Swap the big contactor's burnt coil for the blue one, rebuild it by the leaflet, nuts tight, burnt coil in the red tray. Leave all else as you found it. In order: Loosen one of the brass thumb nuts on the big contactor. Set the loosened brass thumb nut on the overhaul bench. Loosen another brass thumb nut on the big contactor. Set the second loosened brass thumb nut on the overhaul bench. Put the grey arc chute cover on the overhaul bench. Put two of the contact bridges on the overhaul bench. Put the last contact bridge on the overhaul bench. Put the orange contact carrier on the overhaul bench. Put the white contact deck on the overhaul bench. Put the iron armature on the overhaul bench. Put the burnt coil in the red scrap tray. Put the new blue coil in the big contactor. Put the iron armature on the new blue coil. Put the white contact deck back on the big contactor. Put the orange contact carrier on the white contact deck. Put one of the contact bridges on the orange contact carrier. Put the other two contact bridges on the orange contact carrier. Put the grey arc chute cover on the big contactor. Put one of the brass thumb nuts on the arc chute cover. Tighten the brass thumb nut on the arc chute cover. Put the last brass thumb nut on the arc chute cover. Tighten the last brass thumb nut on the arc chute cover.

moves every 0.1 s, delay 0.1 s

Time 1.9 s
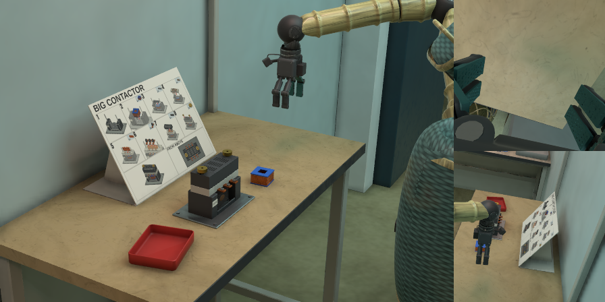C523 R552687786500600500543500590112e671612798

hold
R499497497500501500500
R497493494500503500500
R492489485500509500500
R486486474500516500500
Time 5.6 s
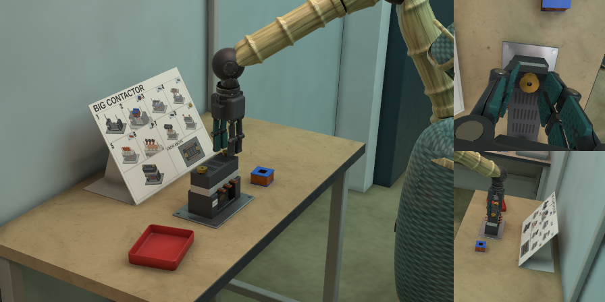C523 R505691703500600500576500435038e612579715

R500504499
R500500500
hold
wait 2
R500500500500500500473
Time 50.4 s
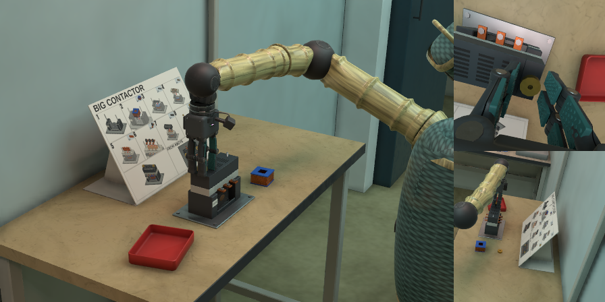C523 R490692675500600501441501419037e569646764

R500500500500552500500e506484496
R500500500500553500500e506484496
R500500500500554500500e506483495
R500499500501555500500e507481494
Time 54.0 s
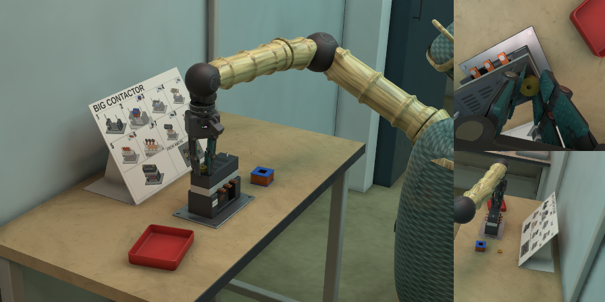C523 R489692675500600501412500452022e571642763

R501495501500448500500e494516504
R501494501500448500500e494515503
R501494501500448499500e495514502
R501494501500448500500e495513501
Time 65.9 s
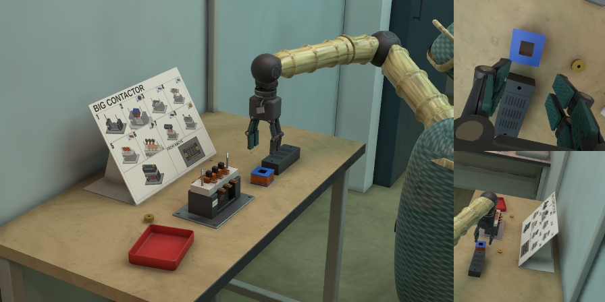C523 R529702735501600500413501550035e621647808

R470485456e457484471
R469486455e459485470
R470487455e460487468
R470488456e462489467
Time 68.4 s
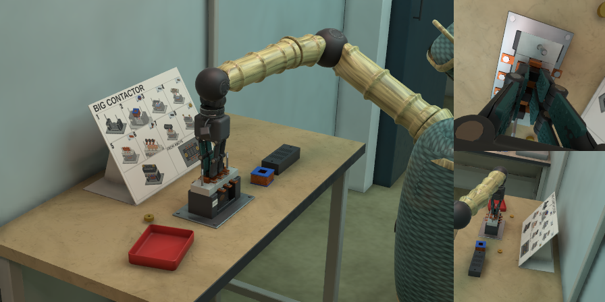C523 R495697686500600499413500550013e580638772

R511486496
R522492490e506494503
R533500482e507495505
R536510473e502495499
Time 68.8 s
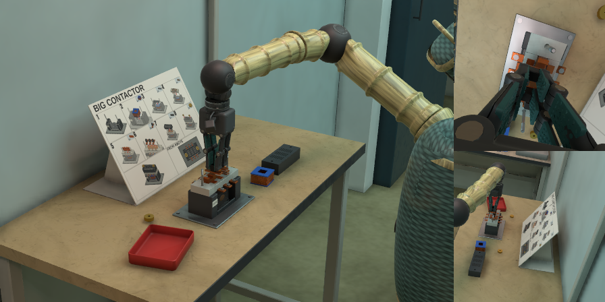C523 R502693683500600500413500550013e583635773

R531518464e494497490
R519525457500500499500e484501481
R507530455e475505473
R498532459e473509472
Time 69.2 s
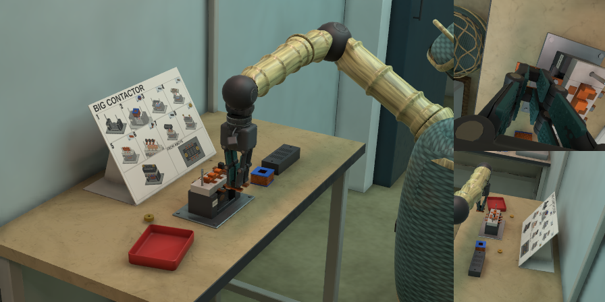C523 R513702667500600500413500550013e577634766

R493535465500500500500e474513474
R493533476e480514482
R496529488e488513492
R498522498e494510499
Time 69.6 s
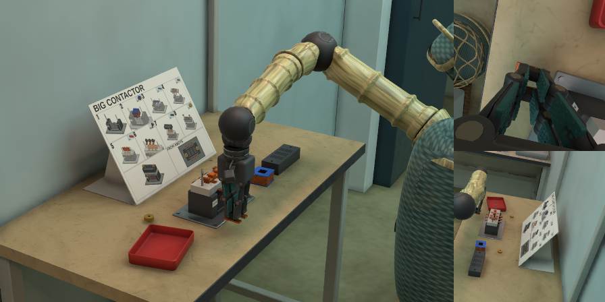C523 R511715654501600501413500550013e569639758

R500516500e497508502
R500511500
hold
hold
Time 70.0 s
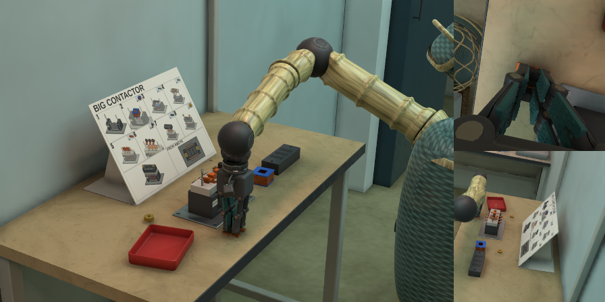C523 R511722654500600500413500550013e567642758

R500501500500500500517
hold
hold
hold
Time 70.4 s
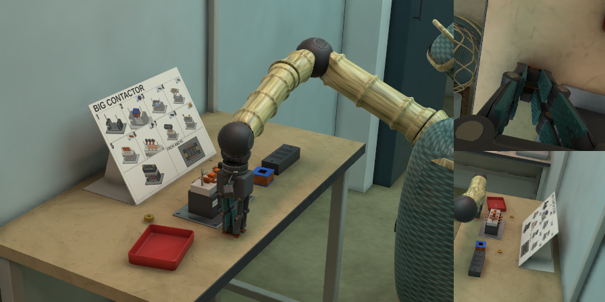C523 R511723654500600500413500550031e567642758

R500498500
R500493500
R500485500
R499472504e507489502
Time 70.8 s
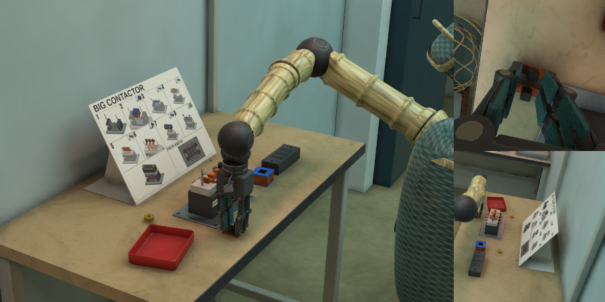C523 R511721654500600500413500550030e567642758

R498462510e511486506
R494457520e515486511
R491458530e518488516
R489463538e519492519
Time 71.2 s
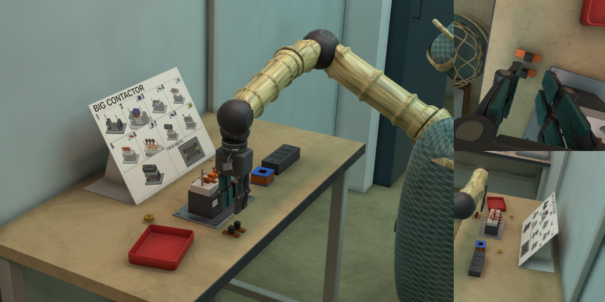C523 R510707658500600500413500550030e572636760

R487469543e519495521
R486475546e518498522
R486481547e517501521
R487490544e514504519
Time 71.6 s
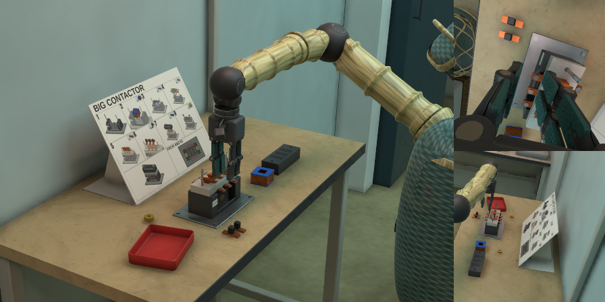C523 R504693676500600499413500550030e580634770

R490499536e510506516
R493510522e504507510
R497518510e500509506
R499519502e498508503
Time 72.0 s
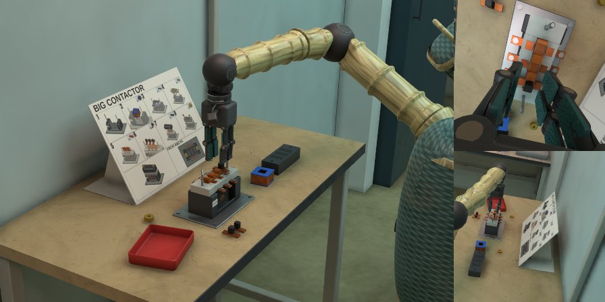C523 R499693692501600500413501550030e584637777

R500515500e498506502
R500509500
hold
hold
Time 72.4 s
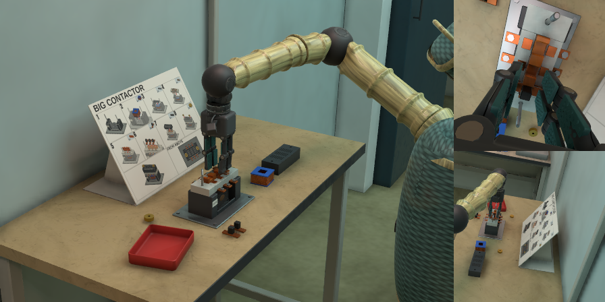C523 R499698693500600500413500550030e584639778

hold
hold
R500500499500500500470
hold
hold
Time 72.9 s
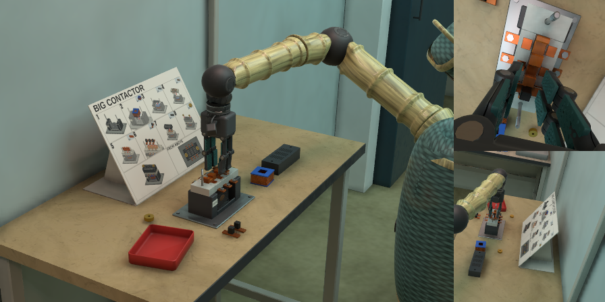C523 R499698692500600500413500550016e584639778

hold
R500499500
R500493500
R501487499
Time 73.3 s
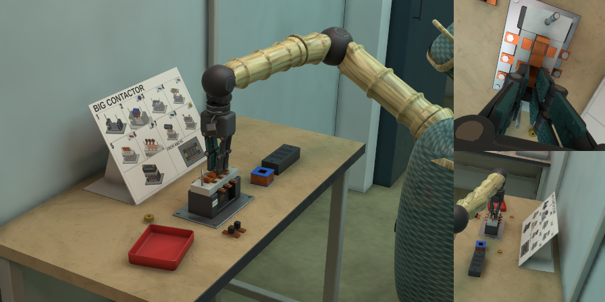C523 R499697693500600500413500550013e584639778

R506484493
R512486487e502492496
R523492478e503492497
R534500474e505492500
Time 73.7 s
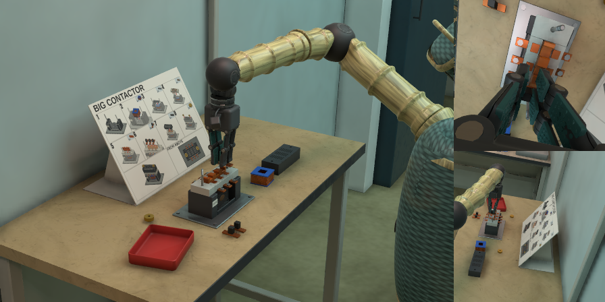C523 R503692689500600500413500550013e585636777

R542510481e510495507
R544518494e515501516
R542527509e519509524
R538533518e521514528
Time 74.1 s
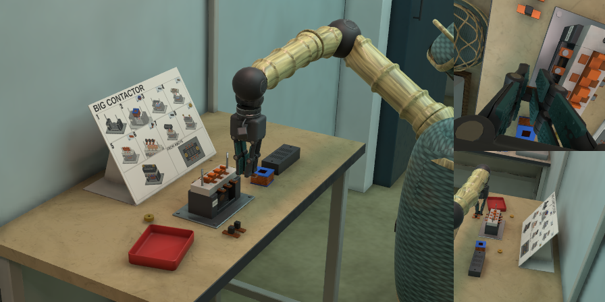C523 R523699684499600500413499550013e592635782

R529539519e517518526
R520540516e510519520
R510536509e502516511
R504527504e498512505
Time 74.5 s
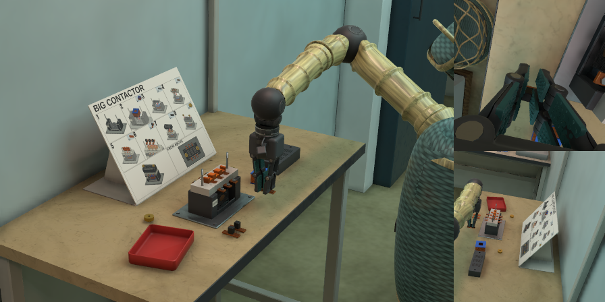C523 R532716690500600500413500550013e596642791

R501520500e496509502
R500514500e497506501
R500507500e498503500
R500502499
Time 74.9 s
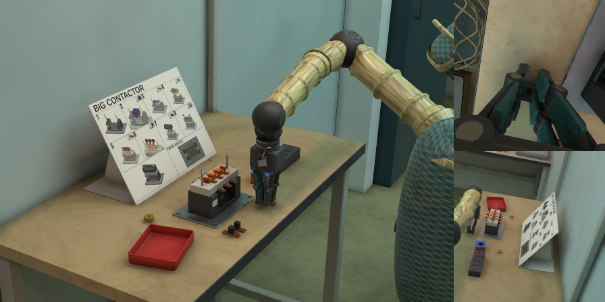C523 R532722691500600500413500550013e595645792

hold
hold
R500500500500500501517
hold
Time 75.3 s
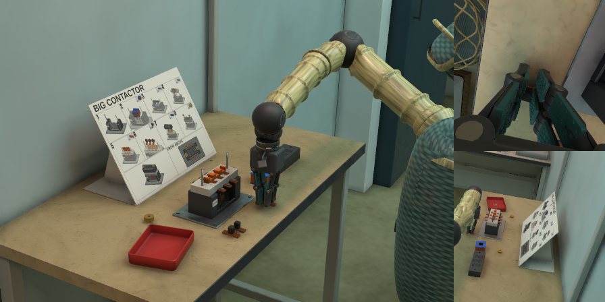C523 R532722691500600500413500550015e595645792

hold
hold
R500499500
R500494500
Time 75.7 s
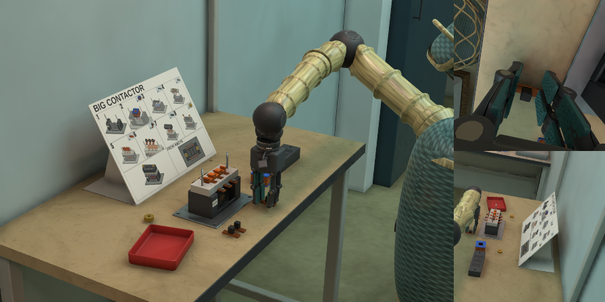C523 R532722691500600500413500550030e595645792

R499487499
R496477495e500490494
R491468489e496487489
R482465482e487484479
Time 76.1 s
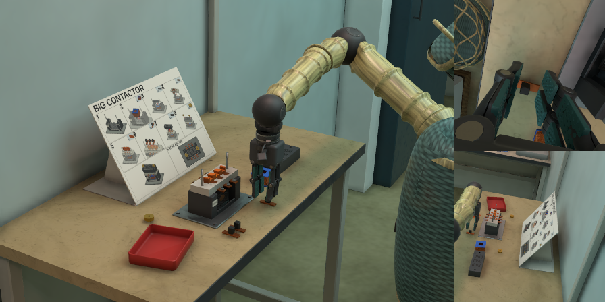C523 R531715689499600500413500550030e596642791

R473465477500500499503e481484473
R465468479e478487472
R459471486e479492474
R456476499e483496480
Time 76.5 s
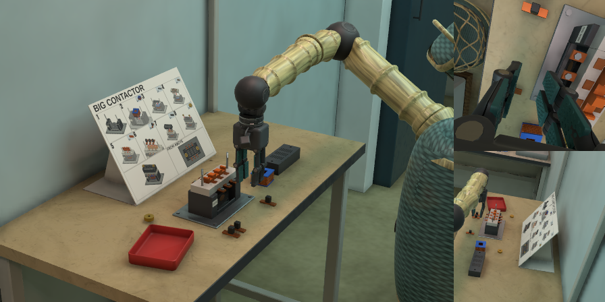C523 R516699680501600500413501549033e587635778

R456482510e487501487
R461490519e492504494
R470498521e495507499
R482509515e497508503
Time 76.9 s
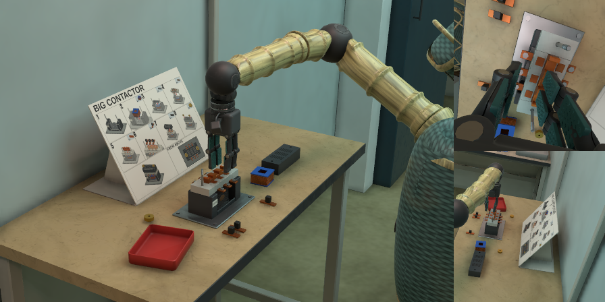C523 R501694686501600500413501550033e583636774

R492517508e497509504
R498519503e498508504
R500516501e499506503
R501508500e500503502
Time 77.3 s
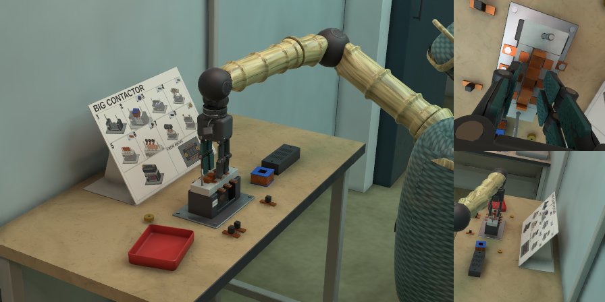C523 R497700689501600500413501549033e581639775

Re500501501
hold
R500500500
R500500500500500501474
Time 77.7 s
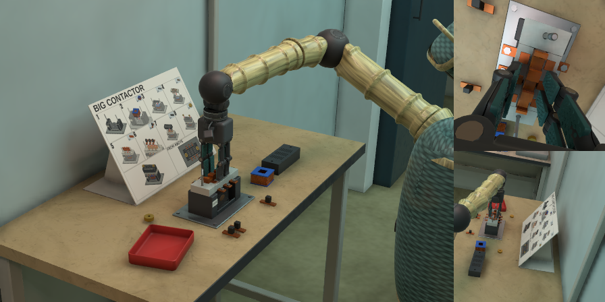C523 R498701689500600500413500550033e581640775

R500500500
hold
hold
R500499499
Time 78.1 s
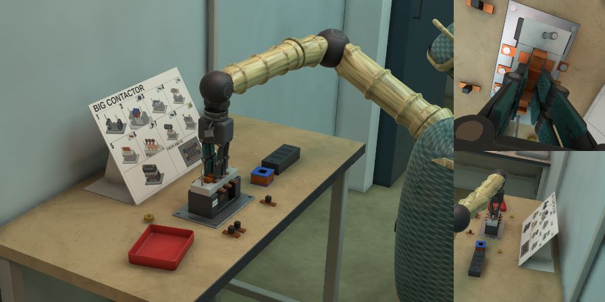C523 R498701689500600500413500550015e581640776

R500494500
R500488500
R501481499
R504478497e502492496
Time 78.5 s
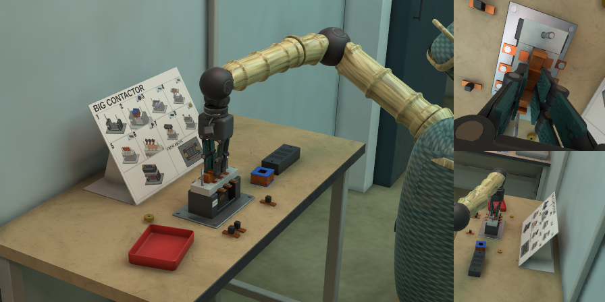C523 R498697689499600500413500549015e582637775

R513482492e504492498
R523490487e507492501
R534501480e507493502
R540513477e506496503
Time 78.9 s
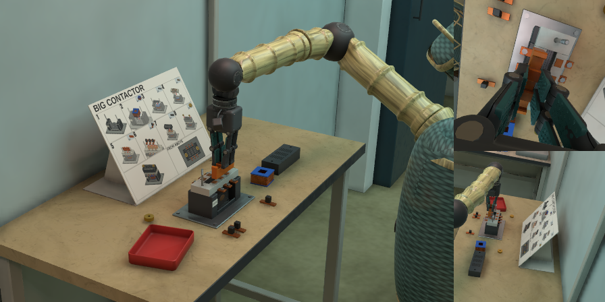C523 R507692683499600500413499550015e585634775

R538525478500500499500e502501503
R533533481e498506503
R523539486e494511502
R514540491e492514502
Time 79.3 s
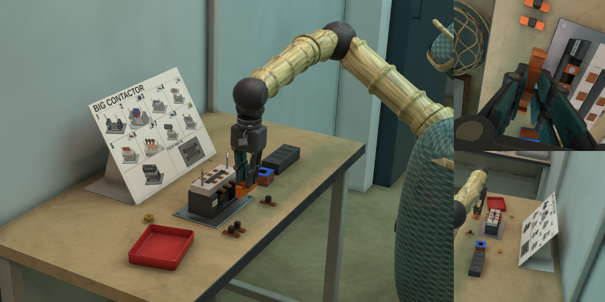C523 R520703676499600501413499550015e586635776

R506534496e493514502
R502525499e495511502
R501518500e496508501
R500513500e497506501
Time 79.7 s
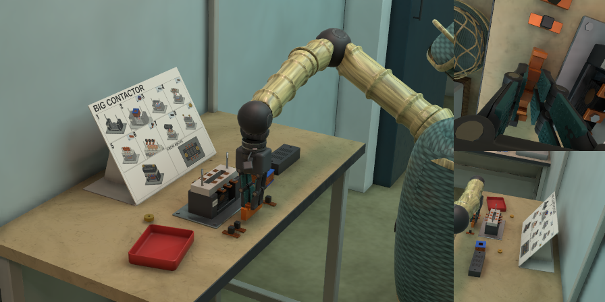C523 R523717674500600500413500550015e583640777

R500507499
hold
hold
R500501500500500500517
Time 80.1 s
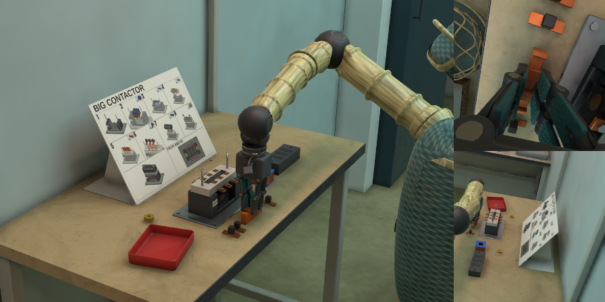C523 R523719674500600500413500550015e582641777

hold
hold
hold
R501499500
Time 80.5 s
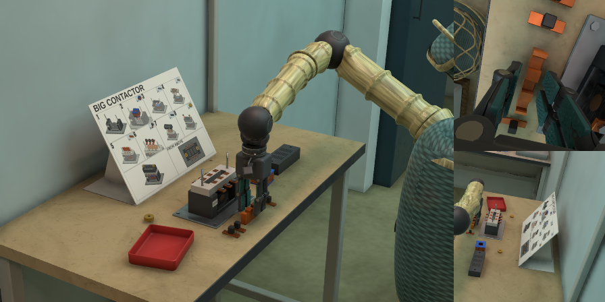C523 R523720674500600500413500550032e582642777

R500494500
R500487500
R498476501e505490498
R495466503e506488498
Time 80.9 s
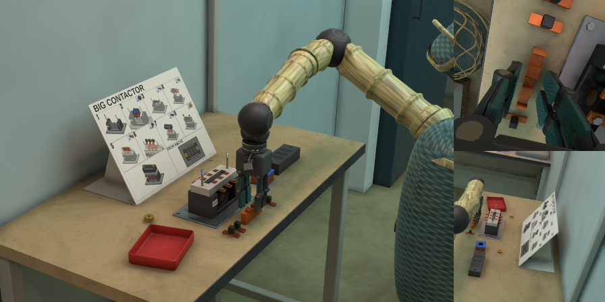C523 R523716675500600500413500550032e583640777

R488460507e507487498
R480459511500500500540e505489497
R472463516501500500540e502492496
R466470519501500500538e498496495
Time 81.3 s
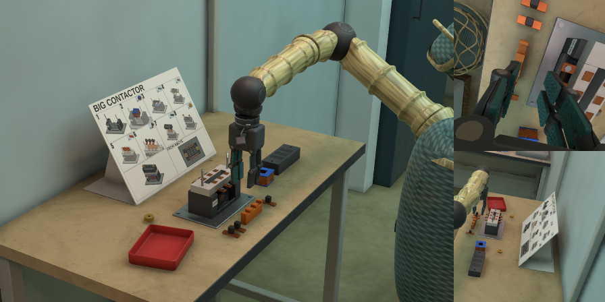C523 R514697679499600500413499550056e586634776

R464482520e495501495
R465494520e493505496
R472508516e492509498
R480518511e492511500
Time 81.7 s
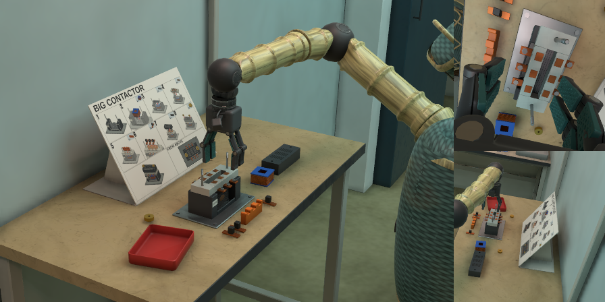C523 R500693687500600500413500550074e583636775

R490525505e494512502
R496526502e496512504
R500523500
R500515500
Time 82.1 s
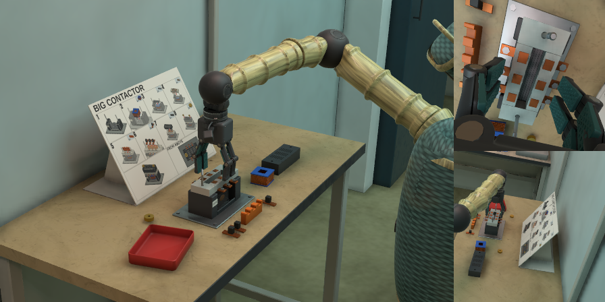C523 R497704689500600501413500550074e581641776

R500507499
hold
hold
R501500500500500500472
hold
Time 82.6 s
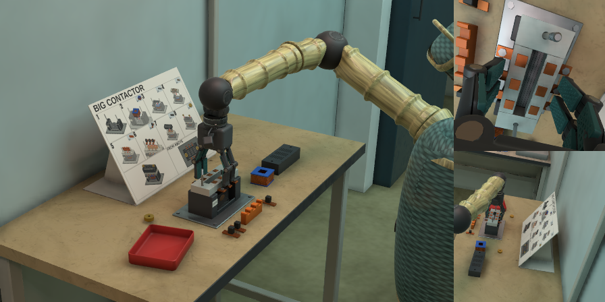C523 R497706689500600501413499550074e580642776

R500500500
hold
R500499500
R500494500
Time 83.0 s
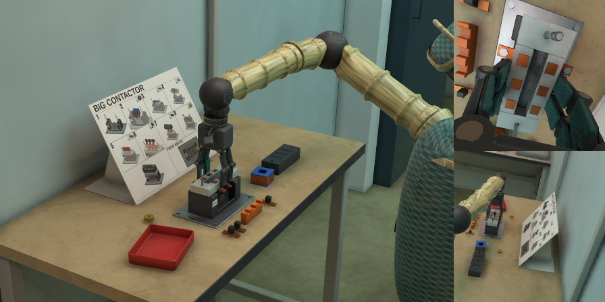C523 R497706689500600501413499550058e580642776

R500486500
R500474500e503491497
R500466499500500500500e504489496
R499463499e505486495
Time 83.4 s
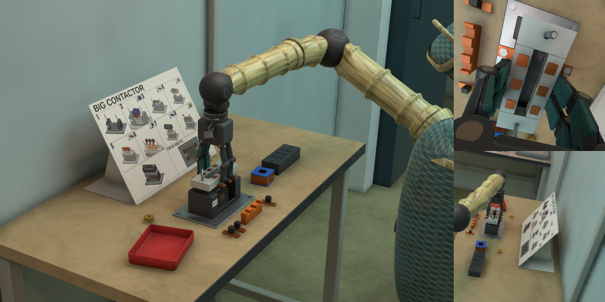C523 R497700689500600501413499550058e581639775

R500465501e505486496
R502470508
R505477518
R509484533e520499519
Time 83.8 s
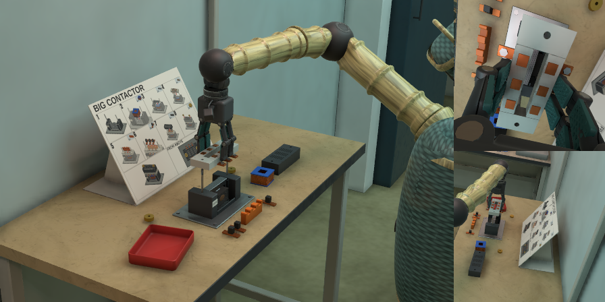C523 R498686690500600500413500550058e584634774

R512490545e526504528
R513496551e529507531
R514500553e530509531
R514505552e530511530
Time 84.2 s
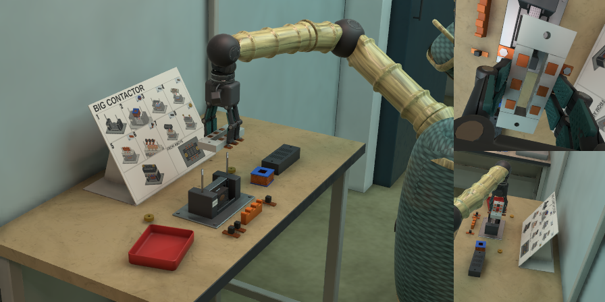C523 R503681711499600500413499550058e598636788

R514509551e529512528
R514511551e529514527
R513513550e529515526
R513516549500500499500e528516524
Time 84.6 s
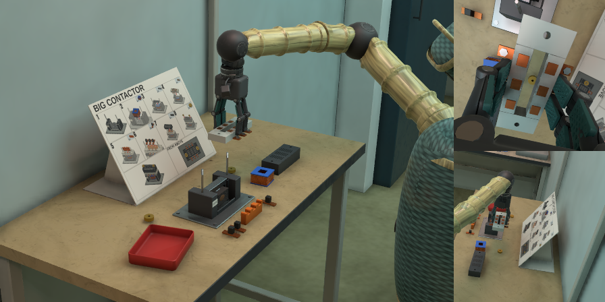C523 R509686733500600500413500550058e610642800

R513519549e528518523
R513523548e527519521
R512526545500500500500e527520520
R511531541
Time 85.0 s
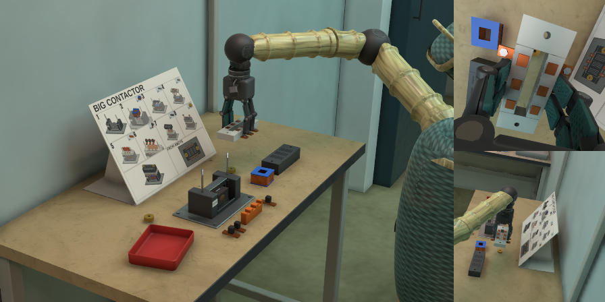C523 R514695755500600500413500550058e622651810

R509536537
R507539528e516521513
R505539518e510521510
R503533508
